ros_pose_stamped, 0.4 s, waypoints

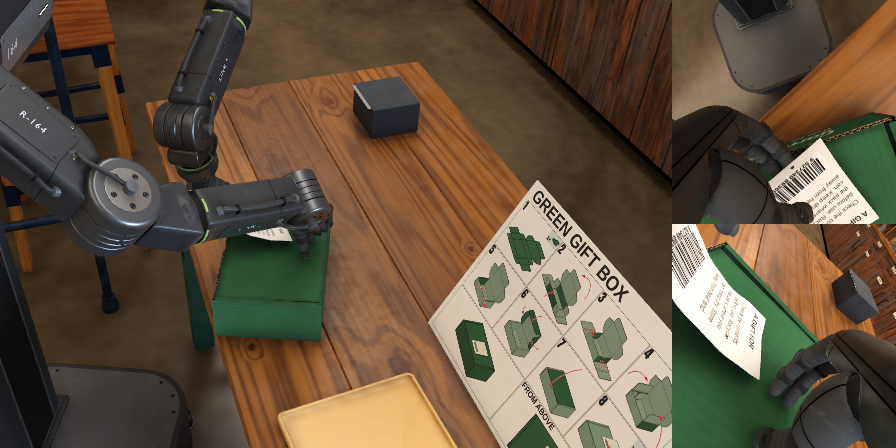R 508 3 872, 7 1 -100, -1 100 1, 25, tips 13 21 104, 20 58 106, 5 58 105, -8 34 56, -18 33 50. L 384 26 918, 68 31 -67, 63 23 74, 25, tips 13 -21 105, 19 -60 104, 5 -59 105, -9 -33 54, -18 -33 48. Base. Camera 604 -988 1759, -4 76 -64, 100 7 3
right_pose: {position: {x: 0.5082, y: 0.0031, z: 0.8725}, orientation: {x: -0.005, y: 0.999, z: 0.006, w: 0.033}}
right_gripper: {position: 0.0246}
right_thumb: {thumb_x: 0.0128, thumb_y: 0.0210, thumb_z: 0.1043}
right_index: {index_x: 0.0200, index_y: 0.0582, index_z: 0.1056}
right_middle: {middle_x: 0.0051, middle_y: 0.0581, middle_z: 0.1053}
right_ring: {ring_x: -0.0083, ring_y: 0.0336, ring_z: 0.0555}
right_little: {little_x: -0.0180, little_y: 0.0330, little_z: 0.0502}
left_pose: {position: {x: 0.3839, y: 0.0256, z: 0.9184}, orientation: {x: 0.514, y: 0.755, z: 0.349, w: 0.210}}
left_gripper: {position: 0.0254}
left_thumb: {thumb_x: 0.0127, thumb_y: -0.0214, thumb_z: 0.1047}
left_index: {index_x: 0.0188, index_y: -0.0600, index_z: 0.1040}
left_middle: {middle_x: 0.0054, middle_y: -0.0586, middle_z: 0.1052}
left_ring: {ring_x: -0.0085, ring_y: -0.0327, ring_z: 0.0535}
left_little: {little_x: -0.0180, little_y: -0.0329, little_z: 0.0484}
base: {forward: 0.0000, left: 0.0000, turn_left: 0.000}

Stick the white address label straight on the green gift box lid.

right_pose: {position: {x: 0.5078, y: 0.0024, z: 0.8692}, orientation: {x: -0.005, y: 0.999, z: -0.001, w: 0.032}}
right_gripper: {position: 0.0252}
right_thumb: {thumb_x: 0.0123, thumb_y: 0.0200, thumb_z: 0.1050}
right_index: {index_x: 0.0206, index_y: 0.0603, index_z: 0.1061}
right_middle: {middle_x: 0.0051, middle_y: 0.0589, middle_z: 0.1055}
right_little: {little_x: -0.0179, little_y: 0.0331, little_z: 0.0499}
left_pose: {position: {x: 0.3805, y: 0.0597, z: 0.9206}, orientation: {x: 0.310, y: 0.924, z: 0.213, w: 0.075}}
left_gripper: {position: 0.0255}
left_thumb: {thumb_x: 0.0128, thumb_y: -0.0208, thumb_z: 0.1042}
left_index: {index_x: 0.0199, index_y: -0.0600, index_z: 0.1050}
left_middle: {middle_x: 0.0055, middle_y: -0.0585, middle_z: 0.1052}
left_ring: {ring_x: -0.0086, ring_y: -0.0329, ring_z: 0.0547}
left_little: {little_x: -0.0179, little_y: -0.0329, little_z: 0.0501}
base: {forward: 0.0001, left: 0.0008, turn_left: 0.000}
